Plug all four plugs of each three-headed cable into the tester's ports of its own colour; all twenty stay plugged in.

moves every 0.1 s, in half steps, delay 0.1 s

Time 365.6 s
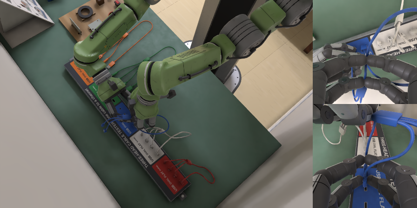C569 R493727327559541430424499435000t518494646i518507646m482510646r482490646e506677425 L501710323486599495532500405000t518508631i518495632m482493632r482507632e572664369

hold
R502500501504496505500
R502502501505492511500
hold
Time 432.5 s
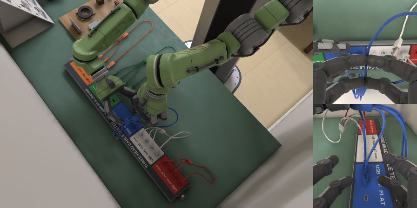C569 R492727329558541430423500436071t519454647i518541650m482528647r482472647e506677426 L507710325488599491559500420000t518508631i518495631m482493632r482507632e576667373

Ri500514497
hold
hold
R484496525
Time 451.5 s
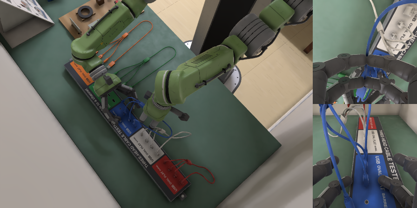C569 R489731333558538428423498436084t518455646i518554647m482528646r482472646e504678428 L511712326487599507451500413000t518508631i518495632m482493632r482507632e579663370

hold
hold
R500480503i500501500
R499466502
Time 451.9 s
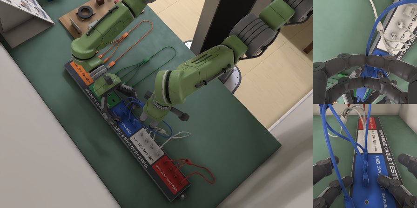C569 R489730333558538428423498436086t518455646i518557647m482528647r482472646e505678428 L511713326487599507451500413000t518508631i518495632m482493632r482507632e579663370

R499470502
hold
hold
hold
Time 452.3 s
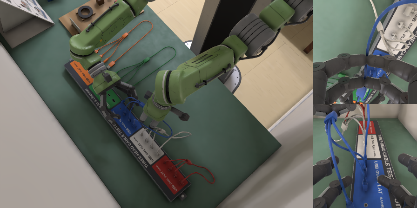C569 R489726333558538428423498436087t518455646i518557647m482528647r482472646e505677429 L512712326487599507451500413000t518508631i518495632m482493632r482507632e579663370

Rt500506500i500496500m500495500r500504500 Lt500490494i500514490m500515490r500486490
Lr500485490
Ri500495500m500495500r500504500
Rt500505500i500495500m500495500r500504500 Lt500492495i500511492m500512492r500489492
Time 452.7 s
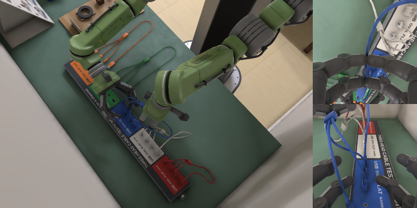C569 R489726333558538428423498436078t518460646i518554647m482523647r482476646e505677429 L512713326487599507451500413000t518508631i518495632m482493632r482507632e579663370

Rt500505500i500495500m500495500r500504500
Rt500505500i500495500m500495500r500504500
Rt500505500i500495500m500495500r500504500
Rt500505500i500495500m500495500r500504500 Li500512492r500488492
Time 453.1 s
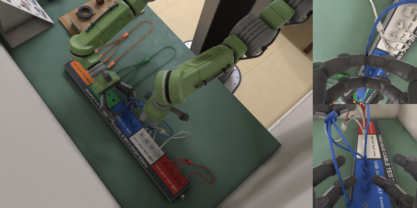C569 R489726333558538428423498436067t518465646i518548647m482518647r482480646e505677429 L512713326487599507451500413000t518508631i518495632m482493632r482507632e579663370

Rt500505500i500495500m500495500r500504500 Lm500513492
Rt500504500i500495500m500495500r500504500 Lm500513491r500487491
Rt500504500i500495500m500495500r500504500 Lt500491494i500513491m500514491
Rt500504500i500495500m500495500r500504500 Lr500486491
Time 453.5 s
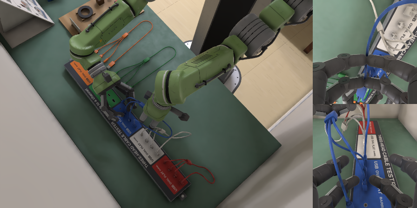C569 R489726333558538428423498436056t518471646i518543647m482512647r482484646e505677429 L512712326487599507451500413000t518508631i518495632m482493632r482507632e579663370

Rt500504500i500495500m500495500r500504500 Li500514491
Rt500504500i500495500m500495500r500504500
Rt500504500i500495500m500495500r500504500
Rt500504500i500495500m500495500r500504500
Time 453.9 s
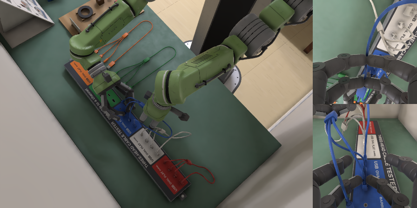C569 R489726333558538428423498436045t518476646i518537647m482508647r482488647e505677429 L512713326487599507451500413000t518508631i518495632m482493632r482507632e579663370

Rt500504500i500495500m500499499r500500501
Rt500504500i500495500r500499500
Rt500504500i500495500r500500499
Rt500504500i500495500
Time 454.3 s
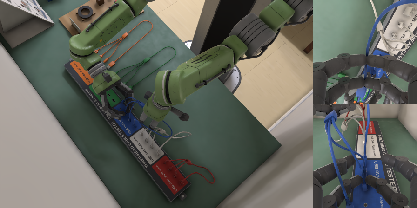C569 R489726333558538428423498436035t518481646i518532647m482508647r482488647e505677429 L512712326487599507451500413000t518508631i518495632m482493632r482507632e579663370

Rt500504501i500495500
Rt500504500i500495500
Rt500505500i500495500
Rt500506500i500495500
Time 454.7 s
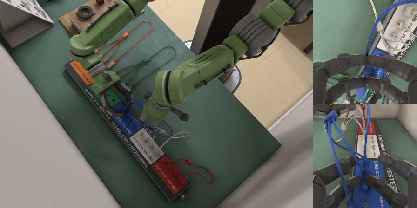C569 R489726333558538428423498436024t518486647i518526647m482508647r482488647e505677429 L512712326487599507451500413000t518508631i518495632m482493632r482507632e579663370

Ri500495500 Li500514490m500515490
R503500502t500505500i500495500 Lt500490493r500485490
R503502502t500506500i500495500 Li500515490
R503506502i500495500 Li500515489m500516489
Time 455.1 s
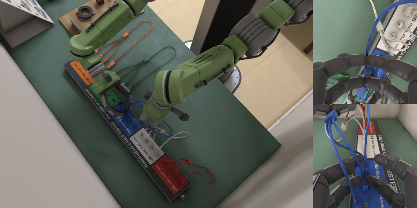C569 R489727333558538428423498436012t518492647i518520647m482508647r482488646e505678429 L512712326487599507451500413000t518508631i518495632m482493632r482507632e579663370

R503506502t500505500i500495500m500499500 Lt500489493r500484489
R503504502t500506500i500495500 Li500516489
Ri500495500 Li500516488m500517488
Ri500495499 Lt500489492i500517488r500483488
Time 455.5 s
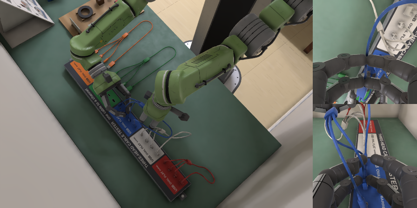C569 R489728333558538428423497436000t518498647i518515647m482509647r482488646e505678429 L512713326487599507451500413000t518508631i518495632m482493632r482507632e579663370

Ri500495500 Lt500488492m500518488
Ri500495500 Li500518487m500518487r500482487
Ri500495500 Lm500519487
Ri500493499 Lt500488491
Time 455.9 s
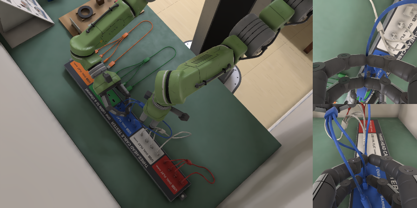C569 R489728333558538428423497436000t518498648i518512648m482509647r482488646e505678429 L512713326487599507451500413000t518508631i518495632m482493632r482507632e579663370

Ri500493499
Ri500493499
Ri500492499 Li500518486m500519486
R502500501i500491498 Lt500487491r500481486
Ri500491498
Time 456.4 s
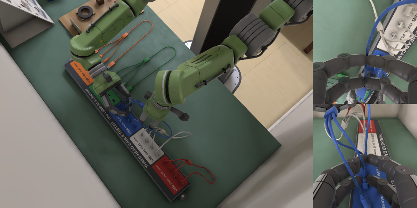C569 R489728333558538428423497436000t518497648i518509649m482509647r482488646e505678428 L512712326487599507451500413000t518508631i518495632m482493632r482507632e579663370

Rt500507497i500491496m500493497r500504499
Rt500508496m500492497r500505498
R501498498t500517491i500478488m500479490r500518492 Lt500489492i500517488m500518488r500483488
R498498496t501531479i500459469m500460472r500537475 Lt500489493i500516489m500517489r500484489
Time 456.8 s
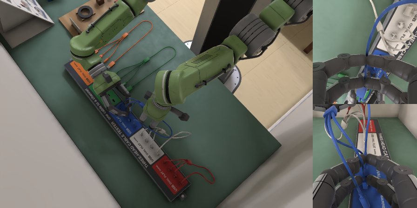C569 R489728333558538428423498436000t518497648i518508648m482508647r482489646e505678428 L512713326487599507451500413000t518508631i518495632m482493632r482507632e579663370

R497498498t501542463i500446444m500448448r500551453
R498498499t501543459i500445438m500447442r500552447 Li500516488m500517488
Rt500543460i500445439m500448443r500552448 Lt500489492i500517488r500483488
Rt500542461r500551449 Lt500488492m500518488
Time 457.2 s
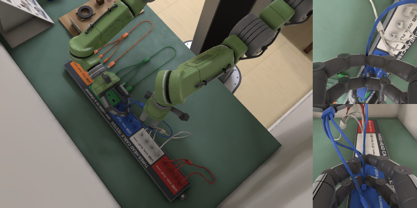C569 R488728332558538428423498436000t519499646i518508647m482506646r482491644e504677427 L512712326487599507451500413000t518508631i518495632m482493632r482507632e579663370

Rm500448444r500551450 Li500518487m500518487r500482487
hold
Lm500519487
Lt500487491i500519486m500519486r500481486
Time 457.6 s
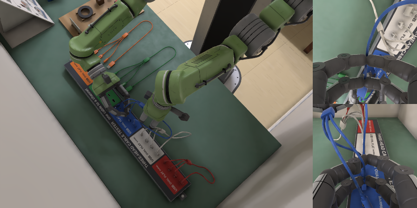C569 R488728332558538428423498436000t518500646i518508647m482506646r482491644e504677427 L512712326487599507451500413000t518508631i518495632m482493632r482507632e579663370

Lm500520486
hold
Li500520485m500520485r500480485
Lt500486490m500521485
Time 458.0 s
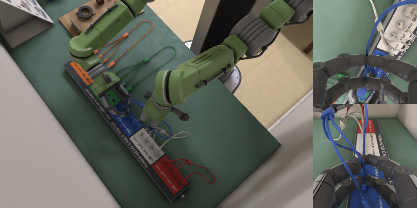C569 R488728332558538428423498436000t518500646i518508647m482506646r482491644e504677427 L512712326487599507451500413000t518508631i518495632m482493632r482507632e579663370

Li500520484
Li500521484m500521484r500479484
hold
hold
Lm500522484
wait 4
R502502501
R502506501
R500508503
R502510504
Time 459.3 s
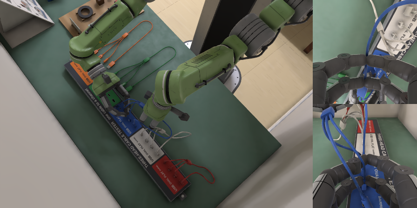C569 R488728332558538428423498437000t518500646i518508647m482506646r482491644e504677427 L512712326487599507451500413000t518508631i518495632m482494632r482507632e579663370

R503510502
hold
hold
hold
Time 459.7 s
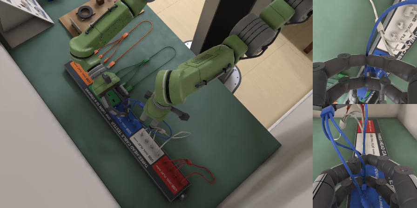C569 R488728332558537428423497437000t518500646i518508647m482506646r482491644e504677427 L512712326487599507451500413000t518508631i518495632m482494632r482507632e579663370

hold
hold
hold
hold
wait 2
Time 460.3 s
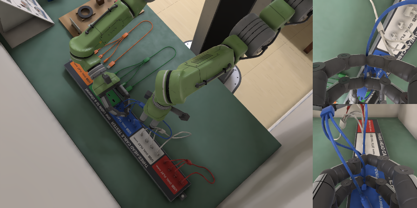C569 R488728332558538428423497437000t518500646i518508647m482506646r482491644e504677427 L512712326487599507451500413000t518508631i518495632m482494632r482507632e579663370

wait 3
R502504501
R502498501
hold
hold
R500498503
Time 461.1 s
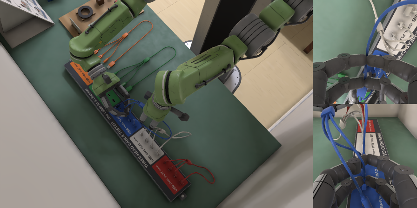C569 R488728332558538428423498436000t518500646i518508647m482506646r482491644e504677428 L511713326487599507451500413000t518508631i518495632m482494632r482507632e579663370

L503498502
Rt500537468i500447448m500452453r500547458
Rt500509491i500475483m500481488r500517489
Rt500473502i500517502m500512499r500489498
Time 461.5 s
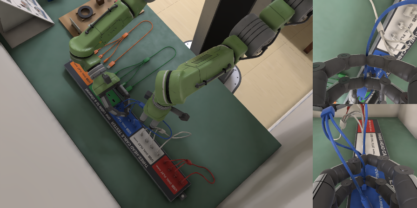C569 R488728332558538428423498436000t518498646i518507647m482506646r482491645e504677428 L512712326487599507451500413000t518508631i518495632m482494632r482507632e579663370

Rt500473502i500520503r500489498
Rt500469502i500523505m500512498r500489497 Lm500521484
Rt500473500i500523503m500517501r500484500 Lt500490493i500515489m500516489r500484489
Rt500482499i500521500m500514502r500488503 Lt500493495i500511493m500512493r500489493
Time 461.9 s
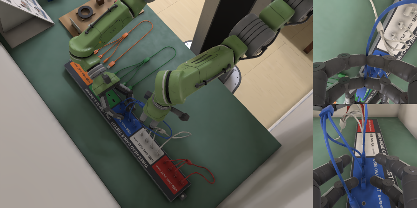C569 R488728332558538428423498436048t518464648i518528650m482519644r482479642e504677428 L512713326487599507451500413000t518508631i518495632m482493632r482507632e579663370

Ri500520498m500510502r500493504
Ri500519497m500504501
Ri500517497r500501502 Lt500492495m500512492
Li500512492r500488492
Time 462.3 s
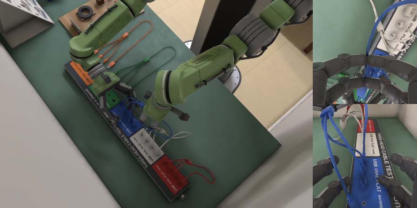C569 R488728332558538428423498436080t518454647i518551648m482528646r482471646e504677428 L512712326487599507451500413000t518509631i518495632m482493632r482507632e579663370

Lm500513492r500487492
Lt500491494m500513491
R502498501 Li500513491m500514491r500486491
R492496514 L493496502500490500500
R476494532 L480492503500476500500t500490494i500514490m500515490r500486490
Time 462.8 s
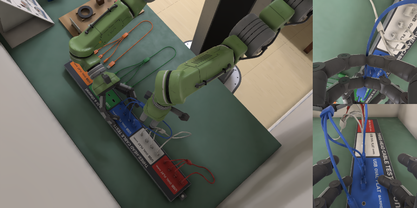C569 R488728332558538428423498436087t518454647i518557647m482528646r482472646e504677428 L512712326487599507451500413000t518508631i518495632m482493632r482507632e579663370

R457492545500502500500 L472490504500468500500t500491494i500513491m500514491r500486491
R445490549503506500500 L471490506500466500500t500492495i500511492m500512492r500488492
R434490536504514501500 L468490506499466502500
R428490517504522501500 L468490506499466502500
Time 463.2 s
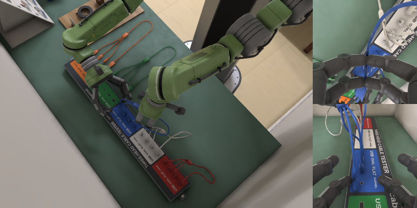C569 R478726341556538427421498439087t518454647i518557647m482528646r482472646e501676432 L505711327486599504472500404000t518509631i518495632m482493632r482507632e575662370

R426486500506528502500 L469494505502466501500
R426486496506530502500 L468494504502466501500
R449490495504522501500 L478496503500476500500
R478496499
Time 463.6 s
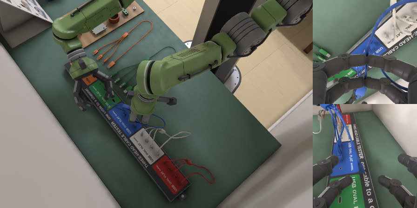C569 R462725341541542419411500455087t518454647i518557647m482528646r482472646e498675433 L498710327485599501495501400000t518508631i518495632m482493632r482507632e571662369

R497498500502502501500 L502498501499498502500
hold
L504498501
hold
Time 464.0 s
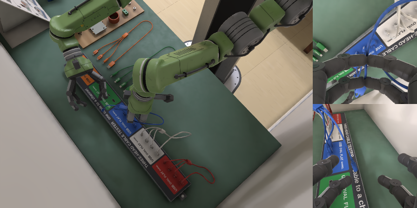C569 R460724341539543418410500457087t518454647i518557647m482528646r482472646e498675433 L498710327485599500498500400000t518508631i518495632m482493632r482507632e571662370

hold
L502498501
hold
hold
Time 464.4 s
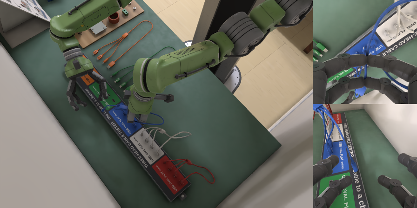C569 R460724341539543418410500457087t518454647i518557647m482528646r482472646e498675433 L498710327485599500498500400000t518508631i518495632m482493632r482507632e571662370

R516494495506488509500t500501500
R532492486513476517500t500506500i500495500m500496501r500504501
R540494480515470521500t500512500i500489500
R541502478515472521500t500512499m500496500r500505500
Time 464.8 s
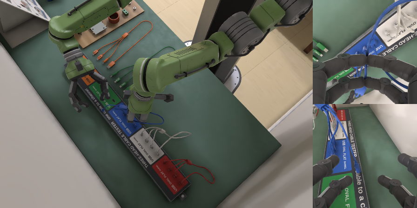C569 R464724339544550425415496447082t518458647i518555647m482527647r482473647e497673429 L498710328485599500498500400000t518508631i518495632m482493632r482507632e571662370

R536508474511480515500t500512500i500489500m500495500r500505500
R529514474507488508500t500512500i500489500
R517512483t500512500i500489500r500503500
Rt500505500i500488500
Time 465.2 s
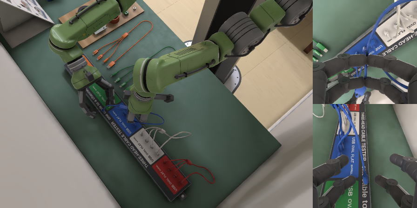C569 R471727334548559435423493436052t518473647i518541647m482522647r482478647e497671424 L498710327485599500498500400000t518508631i518495632m482493632r482507632e571662370

Rt500504500i500488500
Ri500488500
Ri500487500
Rt500505498i500493498m500492497r500508497
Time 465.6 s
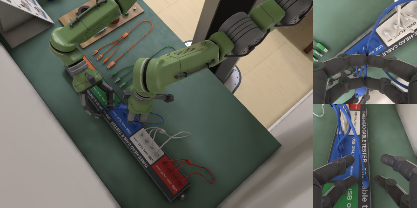C569 R471727334548559435423493436033t518479647i518528647m482521647r482479647e497671424 L498710328485599500498500400000t518508631i518495632m482493632r482507632e571662370

Rt500501500i500494500m500499500r500500499
Rt500499500m500501500r500499500
Rt500498501
Ri500499500
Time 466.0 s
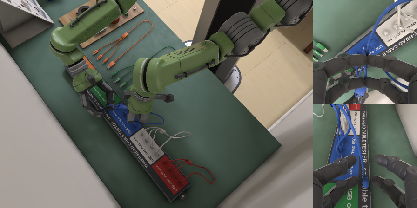C569 R471727334548559435423493436025t518480646i518521647m482519646r482481646e497671424 L498710327485599500498500400000t518508631i518495632m482493632r482507632e571662370

R502498501
R500498503
hold
hold
hold
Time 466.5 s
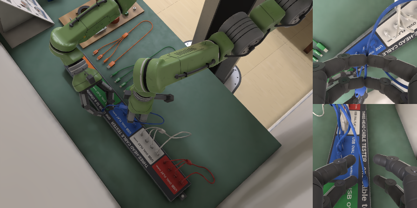C569 R471727334548558435423493436025t518480647i518520647m482521646r482480646e497671424 L498710327485599500498500400000t518508631i518495632m482493632r482507632e571662370

Rm500487500r500512500
hold
Rm500489500
hold
Rm500494499r500506499
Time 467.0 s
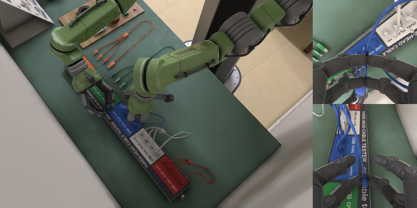C569 R471727334548558435423493436025t518480647i518520647m482511647r482489647e497671424 L498710327485599500498500400000t518508631i518495632m482493632r482507632e571662370

Rm500492498r500509498
R502498501m500489497r500512497
Rm500487495r500514495
Rm500485494r500515494
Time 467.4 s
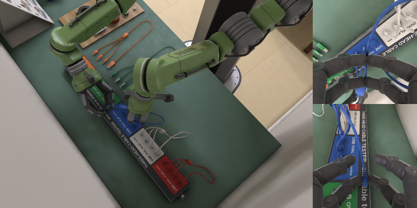C569 R470727334548558435423493436025t518480647i518520647m482510648r482490648e497670424 L498710328485599500498500400000t518508631i518495632m482493632r482507632e571662370

Rm500484492r500517492
hold
hold
hold
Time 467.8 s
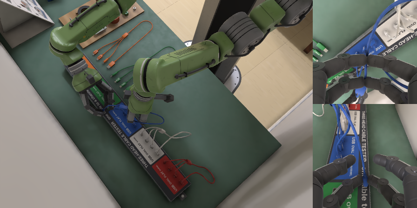C569 R470727334548559435423493436025t518480647i518520647m482510648r482490648e497670424 L498710327485599500498500400000t518508631i518495632m482493632r482507632e571662370

hold
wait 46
R515488506493500490500 L517502500
R528482513484500478500 L533506499
R544486518480500473500 L542510501
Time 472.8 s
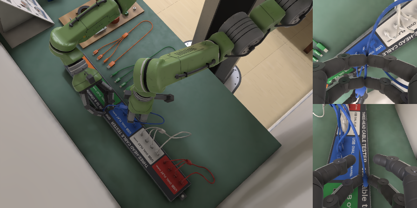C569 R472726335551554433423494437025t518480647i518520647m482510648r482491648e498672426 L500710327485599500498500400000t518508631i518495632m482493632r482507632e573663370

R555494516480500473500 L542508501
R554504515483500475500 L541508498i500511493
R542510514485500479500 L538508498
R523508509 L524506498
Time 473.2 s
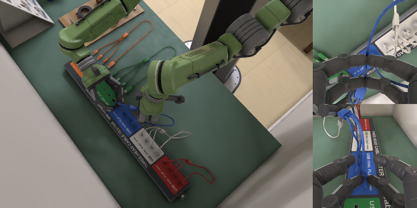C569 R482725338559535427422501437025t518480647i518520647m482510648r482491648e501676430 L508712327484599500497500400000t518509631i518495632m482493632r482507632e579667372

R509502504 L510502500
R502498501 L502500501501500498500
hold
hold
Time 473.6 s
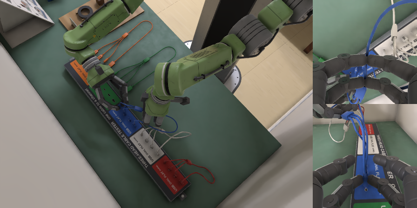C569 R484726338560532427422501437025t518480647i518520647m482510648r482491648e502677430 L509713327485599501498500400000t518509631i518495632m482493632r482507632e579667372

Lr500489493
R502498501498500499500
R500500503498498496500
R499502504496498495500
